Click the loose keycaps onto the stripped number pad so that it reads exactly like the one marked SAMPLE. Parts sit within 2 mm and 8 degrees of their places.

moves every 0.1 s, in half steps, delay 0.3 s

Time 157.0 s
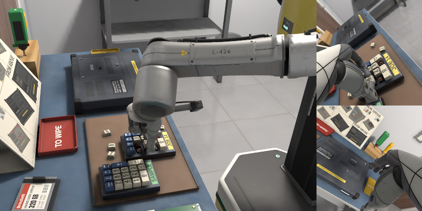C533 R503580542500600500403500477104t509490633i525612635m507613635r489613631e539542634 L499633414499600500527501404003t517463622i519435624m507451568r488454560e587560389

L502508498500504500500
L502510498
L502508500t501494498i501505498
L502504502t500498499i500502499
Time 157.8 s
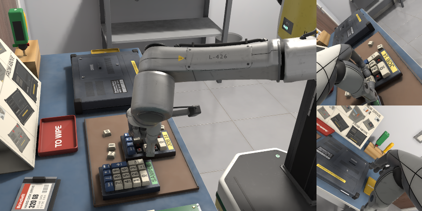C533 R503580542500600500403500477104t509490633i525612635m507613635r489613631e539542634 L499636414500600500526500403004t517463622i518435624m507451568r488454560e586562390

L502496502t500502500i500497500
L502486502496500498500
L502476498492500499500i499497501
L501480490484500497500i499499501m500501504r500502504e485474513
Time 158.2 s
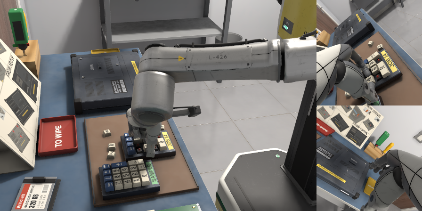C533 R503580542500600500403500477104t509490633i525612635m507613635r489613631e539542634 L499636414500600500526500403006t517465622i519434623m507451568r488454560e586562390

L499490484480500495500m500502508r501503507e483476517
L499494488486500495500i500501500m500502508r501503507e483494513
Lm500500506r501501506e491500509
L502500500498500500500m500501503r500500504
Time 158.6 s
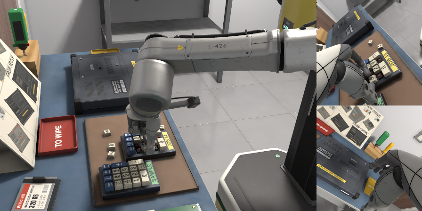C533 R503580542500600500403500477104t509490633i525612635m507613635r489613631e539542634 L499633412502600492526492404009t517466622i518431624m507452570r488455563e586558391

Lm500500502
L502500502m500500502
L502514502m500499502r500500501
L502526500
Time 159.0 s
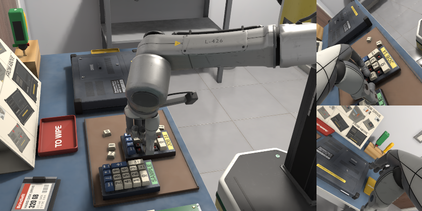C533 R503580542500600500403500477104t509490633i525612635m507613635r489613631e539542634 L499633411503599487525487404007t517466622i518432624m507454578r489457570e584556392

L502520498
L504516496
Li499497503
Li499496504
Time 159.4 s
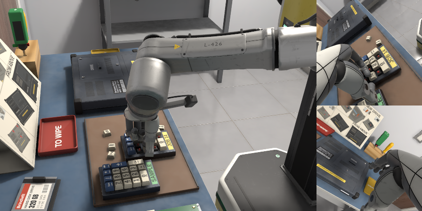C533 R503580543500600500403500477104t509490633i525612635m507613635r489613631e539542634 L499635411503599488526487404006t517466622i519434622m507453580r489457571e584558392

L506510496500500500500i499495504
L508498495512496503500
L508482497523492506500i499494505
L511476513519478507500
L514476531506462504500i499500500
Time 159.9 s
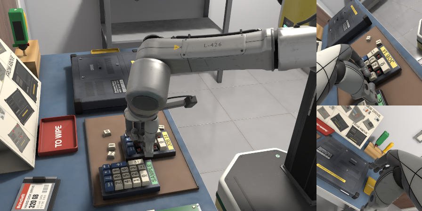C533 R503580543500600500403500477104t509490633i525612635m507613635r489613631e539542634 L499635411503599488526488404006t517466622i519435621m507453580r489457571e584558392

L517484547500448500500i500502498e541454483
L518492553500442500500i500503498e535444491
L518498553500440502500e526438500
L518500551500440502500i500501499e513430513
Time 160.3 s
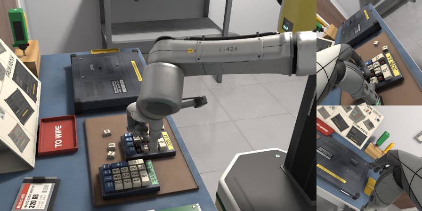C533 R503580542500600500403500477104t509490633i525612635m507613635r489613631e539542634 L500631414500600499542499409009t517466622i518429626m507453580r489457571e592557387

L515496545500450502500e498426526
L515496537500460502500e492442527
L514498535502464502500e500484506
L517500541502460502500e511532481
